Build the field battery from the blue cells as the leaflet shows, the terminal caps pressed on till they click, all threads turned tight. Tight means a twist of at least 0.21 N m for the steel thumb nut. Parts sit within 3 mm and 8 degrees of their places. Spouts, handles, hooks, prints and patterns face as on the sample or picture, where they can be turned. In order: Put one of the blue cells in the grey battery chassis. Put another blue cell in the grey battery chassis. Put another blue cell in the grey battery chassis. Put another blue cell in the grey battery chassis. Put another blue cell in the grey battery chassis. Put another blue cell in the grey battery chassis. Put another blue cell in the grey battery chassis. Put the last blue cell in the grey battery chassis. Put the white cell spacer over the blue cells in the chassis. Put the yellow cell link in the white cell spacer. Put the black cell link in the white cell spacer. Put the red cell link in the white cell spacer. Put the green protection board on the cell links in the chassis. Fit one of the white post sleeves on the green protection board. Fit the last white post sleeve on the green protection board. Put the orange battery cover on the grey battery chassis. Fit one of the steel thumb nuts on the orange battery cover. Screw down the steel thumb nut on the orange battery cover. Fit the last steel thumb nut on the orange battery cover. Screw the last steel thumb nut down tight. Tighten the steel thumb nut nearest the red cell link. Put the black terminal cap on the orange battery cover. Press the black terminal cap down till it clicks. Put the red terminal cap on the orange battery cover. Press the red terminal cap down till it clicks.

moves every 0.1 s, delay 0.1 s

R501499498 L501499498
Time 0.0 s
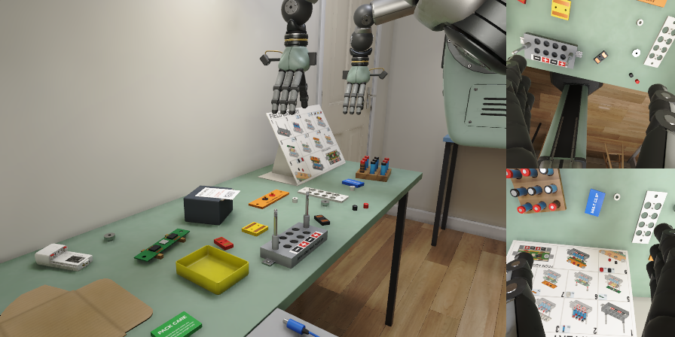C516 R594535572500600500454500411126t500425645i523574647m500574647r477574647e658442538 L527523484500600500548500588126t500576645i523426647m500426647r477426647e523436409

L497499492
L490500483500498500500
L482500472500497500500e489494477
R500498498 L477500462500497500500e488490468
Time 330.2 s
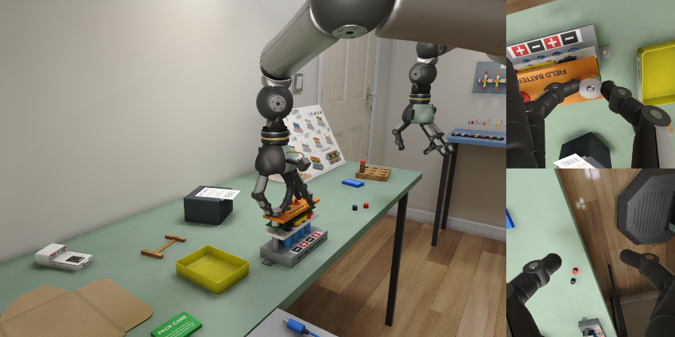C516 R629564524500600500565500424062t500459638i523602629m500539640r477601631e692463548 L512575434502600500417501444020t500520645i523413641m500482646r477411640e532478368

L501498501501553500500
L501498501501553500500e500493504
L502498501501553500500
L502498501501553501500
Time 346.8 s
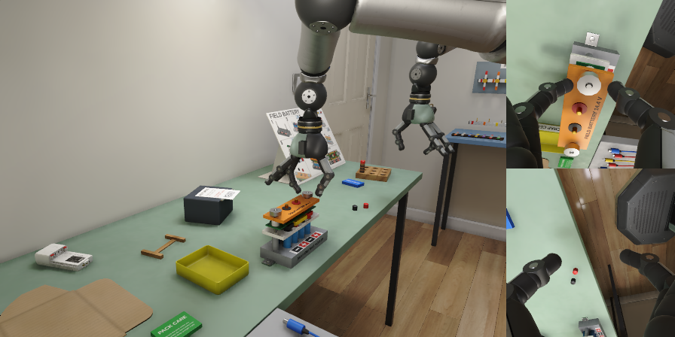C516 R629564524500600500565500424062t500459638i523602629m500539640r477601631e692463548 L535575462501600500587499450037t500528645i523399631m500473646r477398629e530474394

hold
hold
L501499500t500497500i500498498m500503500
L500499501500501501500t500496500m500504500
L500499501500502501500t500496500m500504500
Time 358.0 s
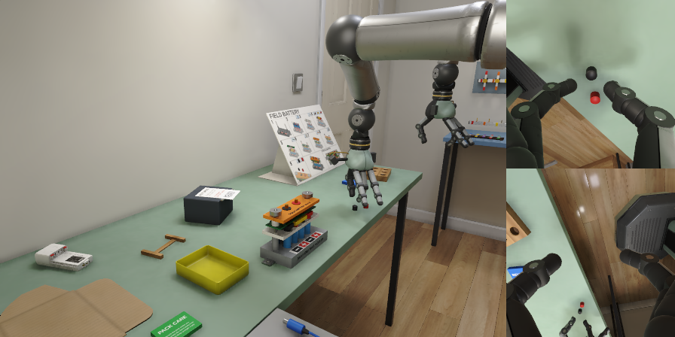C516 R659563550500600500565500424062t500459638i523602629m500539640r477601631e728468547 L579594507500600499482500598025t500523644i523398630m500480646r477398630e552485449

Lt500501501i500500499m500497502
L500503499i500498498r500496497
L500510500i500498498r500496496
L500514500501499500500
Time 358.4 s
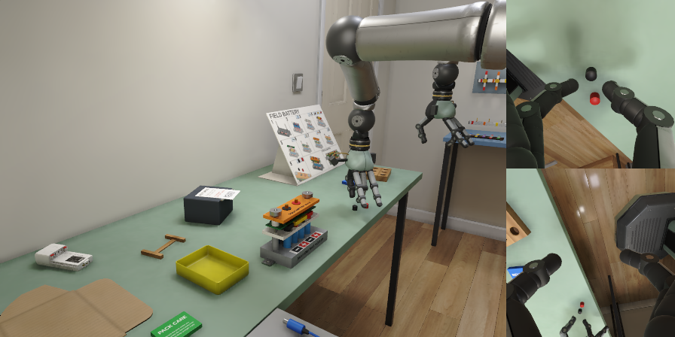C516 R659563550500600500565500424062t500459638i523602629m500539640r477601631e728468547 L579595507499600499482500598026t500523645i523401633m500479647r477399631e553486449

L501514499r500499499
L500511499i500498498
L500509498i500495495
L500505499
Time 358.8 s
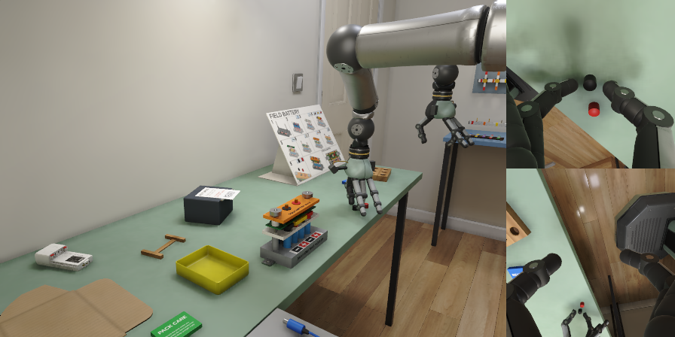C516 R659563550500600500565500424062t500459638i523602629m500539640r477601631e728468547 L579601507500600500481500598027t500523645i523403634m500478647r477397629e553490449

hold
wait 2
Lt500496500m500505500
Lt500495500m500506500
Lt500495500m500506500
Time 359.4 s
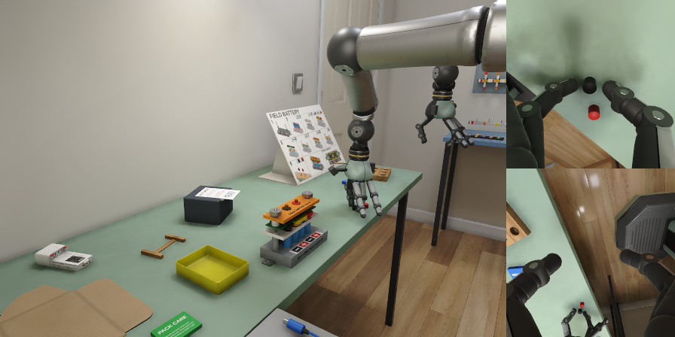C516 R659563550500600500565500424062t500459638i523602629m500539640r477601631e728468547 L579602507499600500481500598026t500522645i523402633m500479647r477397629e554491450

Lt500495500m500506500
Lt500495500m500506500
Lt500495500m500506500
Lt500499500m500503499
Lt500495498i500496497m500509496r500502502
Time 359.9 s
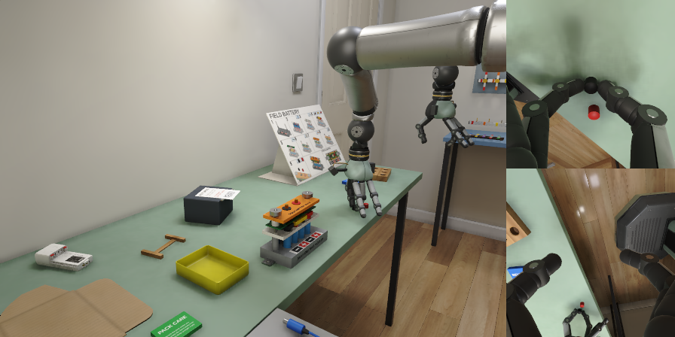C516 R659563550500600500565500424062t500459638i523602629m500539640r477601631e728468547 L579602507499600500481500598013t500516645i523402633m500486648r477397629e554491450

L500500498t500492496i500499500m500515493r500506505
Lt500489495i500504503m500517492
L500494498i500507506r500506505
L499485498t500489496i500507505m500517493r500506505
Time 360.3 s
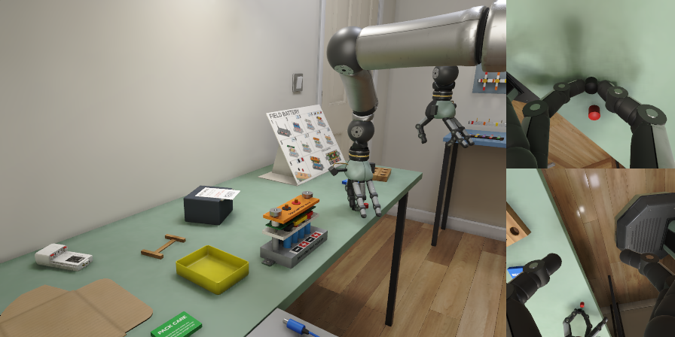C516 R659564550500600500565500424062t500459638i523602629m500539640r477601631e728468547 L579602507499600500481500598010t500516645i523402633m500488647r477402633e553491450

L494477493i500504503r500506505
L485472483500500499500i500503502r500507505
L477471473i500504503e478477472
L470473467i500502501e477476466
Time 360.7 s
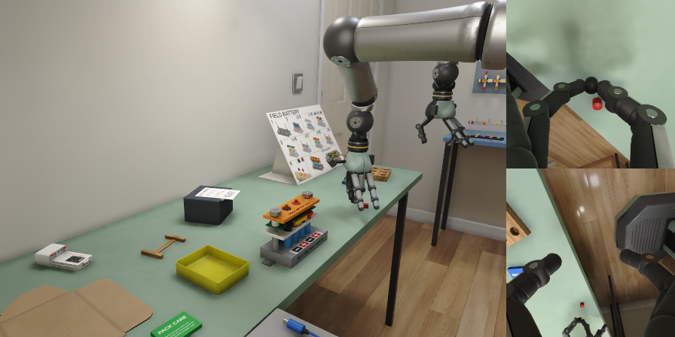C516 R659564550500600500565500424062t500459638i523602629m500539640r477601631e728468547 L576594504500600500481500598010t500515645i523409639m500488647r477408638e549485445

L467475464i500502501r500503502
L467477463
L466478463
L466479462
